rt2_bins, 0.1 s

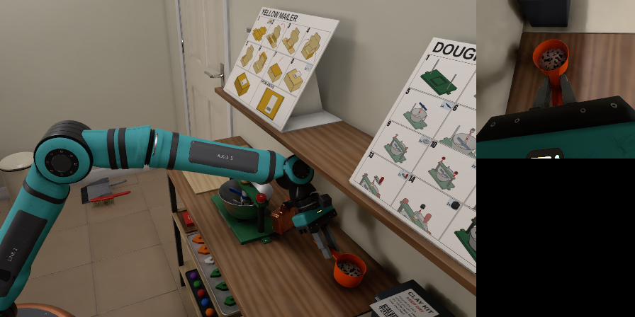R 982 -221 62, 26 -56 -79, -91 -42 0, 20. Base. Camera 557 -900 722, 23 86 -45, 96 -27 -2

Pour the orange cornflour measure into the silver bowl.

0 125 127 129 125 126 129 255 128 128 128
